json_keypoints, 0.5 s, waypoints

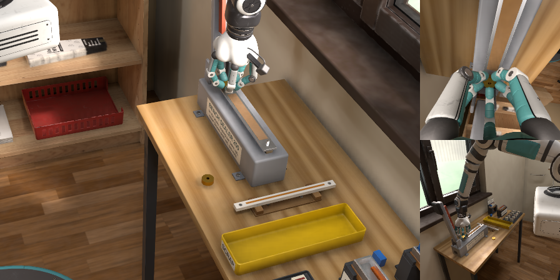R 619 -45 113, 3 13 -99, -56 82 9, 21, tips 0 -18 145, 16 -5 144, 11 14 145, -12 15 146, -18 -8 146. Base. Camera -294 -1063 1051, 50 59 -63, 80 -60 7
{"arm": {"points": [616.0, -61.3, 231.9, 630.8, -62.1, 111.1, 607.8, -28.6, 115.0], "thumb": [0.0, -17.8, 145.2], "index": [16.3, -4.7, 144.5], "middle": [10.7, 14.5, 144.9], "ring": [-11.9, 15.3, 146.2], "little": [-18.0, -7.7, 145.9]}, "base": [0.0, 0.0, 0.000]}

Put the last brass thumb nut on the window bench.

{"arm": {"points": [615.1, -60.4, 237.0, 629.6, -51.9, 117.5, 609.1, -36.1, 118.9], "thumb": [0.0, -4.9, 138.0], "index": [-1.2, -0.6, 134.3], "middle": [-0.2, -0.7, 134.2], "ring": [1.8, -1.7, 132.5], "little": [1.0, 3.9, 132.9]}, "base": [-0.1, 0.3, 0.000]}
